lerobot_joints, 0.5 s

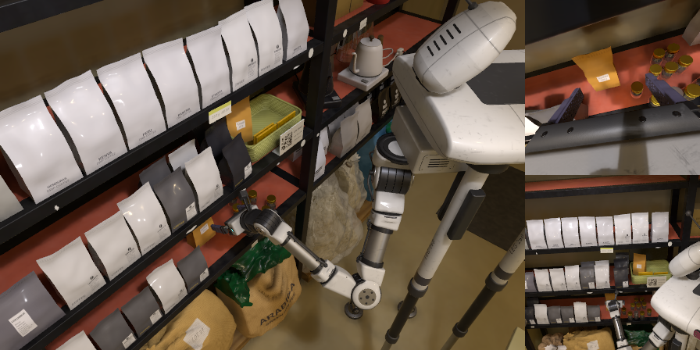R joints -77 37 81 126 -59 -70 15, 733 -70 915, 56 -60 -57, -74 -68 0, 110. Torso joints 674. Camera 673 813 1954, -5 -72 -69, -100 6 0
{"j1.pos": -76.6, "j2.pos": 36.6, "j3.pos": 81.3, "j4.pos": 125.7, "j5.pos": -59.0, "j6.pos": -69.6, "j7.pos": 15.1, "grip.pos": 100, "t1.pos": 674.2}

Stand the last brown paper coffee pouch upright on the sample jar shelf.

{"j1.pos": -79.1, "j2.pos": 44.5, "j3.pos": 73.0, "j4.pos": 140.4, "j5.pos": -74.3, "j6.pos": -81.0, "j7.pos": 8.0, "grip.pos": 100, "t1.pos": 674.6}
